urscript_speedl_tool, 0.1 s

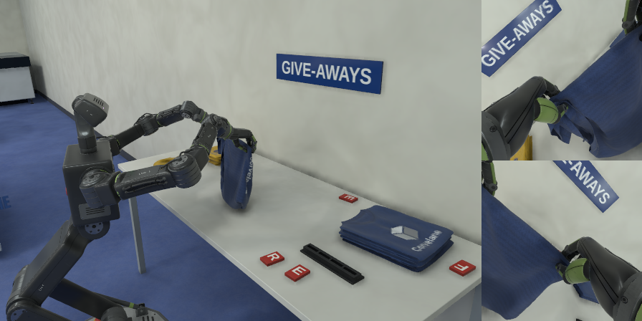R 7 520 1572, 29 94 20, 78 -35 52, 0, tips 20 48 120, 23 63 126, 5 61 125, -13 56 122, -28 56 110. L -87 524 1780, 34 94 7, -91 34 -22, 1, tips 19 -46 121, 20 -64 127, 5 -60 126, -13 -53 122, -28 -55 109. Base. Camera 828, -1 34 94, 100 3 0

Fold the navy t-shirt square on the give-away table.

speedl(in_tool([-0.094, -0.006, -0.030, -0.08, -0.03, 0.11]), a=5) # right
rq_move(255) # right
set_thumb([0.000, 0.000, 0.000]) # right
set_index([0.000, 0.000, 0.000]) # right
set_middle([0.000, 0.000, 0.000]) # right
set_ring([0.000, 0.000, 0.000]) # right
set_little([0.000, 0.000, 0.000]) # right
speedl(in_tool([0.085, -0.047, -0.012, 0.03, 0.06, 0.10]), a=5) # left
rq_move(255) # left
set_thumb([0.000, 0.000, 0.000]) # left
set_index([0.000, 0.000, 0.000]) # left
set_middle([0.000, 0.000, 0.000]) # left
set_ring([0.000, 0.000, 0.000]) # left
set_little([0.000, 0.000, 0.000]) # left
set_base([0.000, 0.000, 0.00])
